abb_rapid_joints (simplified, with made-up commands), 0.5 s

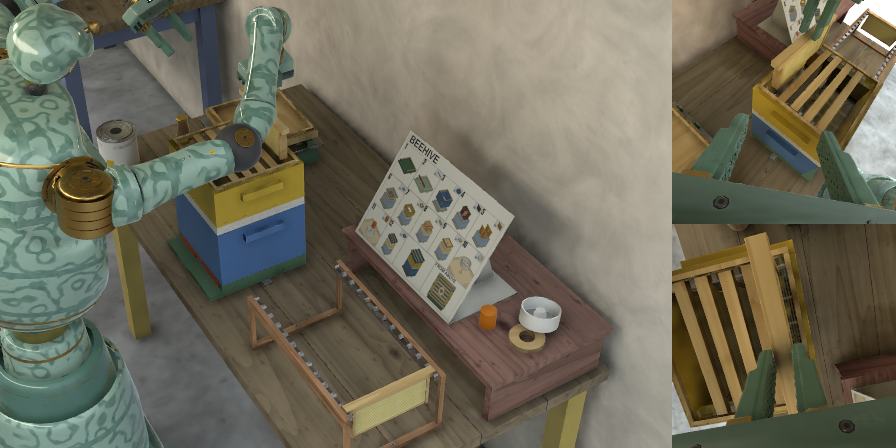R joints 95 -2 -56 59 124 -137 18, 571 30 391, -1 18 -98, 100 1 -1, 16. L joints 86 78 -55 118 135 -74 0, 476 250 458, 38 -66 -64, -87 -50 0, 62. Torso joints 272. Base. Camera -294 -1726 1664, 39 66 -64, 86 -51 0
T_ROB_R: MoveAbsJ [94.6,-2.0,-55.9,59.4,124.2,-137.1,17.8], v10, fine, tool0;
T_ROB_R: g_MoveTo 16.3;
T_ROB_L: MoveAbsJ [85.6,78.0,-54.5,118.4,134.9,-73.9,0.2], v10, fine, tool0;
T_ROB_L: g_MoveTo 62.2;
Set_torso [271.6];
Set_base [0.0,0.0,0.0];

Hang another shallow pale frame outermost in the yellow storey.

T_ROB_R: MoveAbsJ [83.3,-0.4,-52.5,65.1,111.6,-130.8,12.3], v150, fine, tool0;
T_ROB_R: g_MoveTo 0.0;
Set_base [0.2,0.0,0.0];
